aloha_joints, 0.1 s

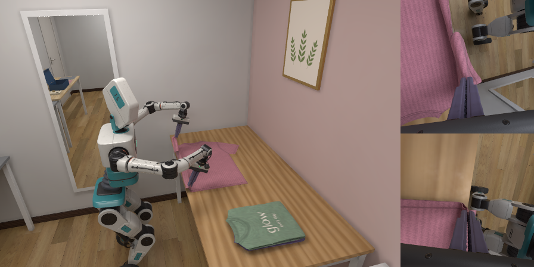R joints 89 32 -91 72 106 -107 131, 457 -216 52, -43 0 -90, -90 0 43, 4. L joints 107 44 -98 78 112 -112 -54, 452 295 165, -32 0 -95, -95 0 32, 1. Torso joints 281. Base. Camera 237 -1546 1050, 20 88 -43, 97 -23 -3
[1.872, 0.772, -1.713, 1.360, 1.962, -1.952, -0.936, 0.01, 1.548, 0.567, -1.596, 1.252, 1.853, -1.865, 2.293, 0.03, 0.281, 0.000, 0.000, 0.000]

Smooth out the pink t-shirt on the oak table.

[1.903, 0.700, -1.796, 1.237, 1.995, -1.944, -1.009, 0.01, 1.562, 0.530, -1.636, 1.173, 1.888, -1.879, 2.250, 0.04, 0.281, 0.000, 0.000, 0.000]
